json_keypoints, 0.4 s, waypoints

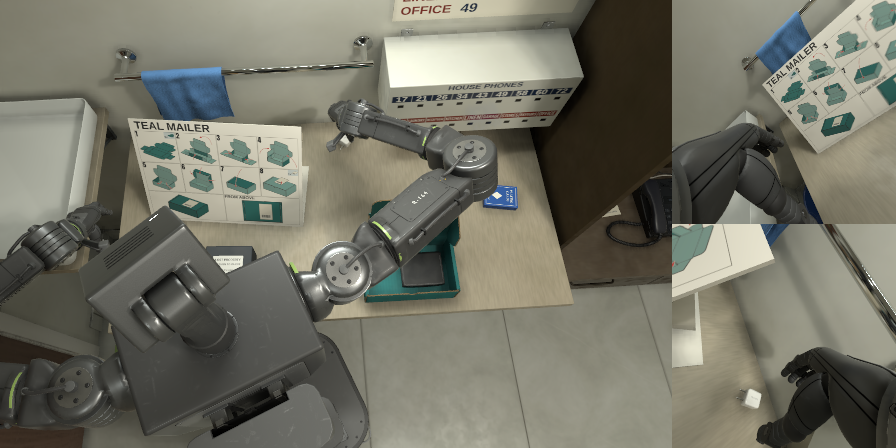R 500 -430 984, 3 -20 -98, 100 9 1, 63, tips 13 2 104, 18 77 106, 3 77 105, -10 78 102, -23 78 91. L 449 182 1051, 0 0 -100, -94 35 0, 81, tips 13 11 103, 18 -88 105, 3 -89 106, -10 -90 102, -24 -88 86. Base. Camera -140 -103 2052, 35 -17 -92, -44 -90 -1
{"right": {"points": [496.0, -405.5, 1101.0, 458.6, -433.4, 983.0, 540.9, -425.8, 984.1], "thumb": [12.7, 1.8, 104.3], "index": [17.6, 77.2, 105.7], "middle": [3.4, 76.7, 105.2], "ring": [-10.4, 77.6, 102.2], "little": [-23.2, 78.2, 90.6]}, "left": {"points": [449.2, 182.4, 1171.1, 401.9, 199.9, 1051.2, 496.2, 164.7, 1051.1], "thumb": [12.9, 10.6, 103.1], "index": [17.7, -88.1, 104.6], "middle": [2.8, -89.2, 105.6], "ring": [-10.4, -90.5, 102.1], "little": [-23.8, -88.1, 85.5]}, "base": [0.0, 0.0, 0.000]}

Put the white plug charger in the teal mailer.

{"right": {"points": [561.7, -437.3, 990.3, 525.8, -469.0, 872.7, 608.6, -466.5, 876.0], "thumb": [12.8, 1.5, 104.2], "index": [17.6, 77.4, 105.7], "middle": [3.4, 76.5, 105.3], "ring": [-10.5, 77.5, 102.2], "little": [-23.1, 79.2, 90.5]}, "left": {"points": [449.4, 182.4, 1170.7, 402.1, 199.9, 1050.7, 496.4, 164.8, 1050.6], "thumb": [13.0, 11.0, 102.8], "index": [17.7, -90.0, 104.2], "little": [-23.6, -88.6, 85.2]}, "base": [-0.2, -0.1, 0.000]}
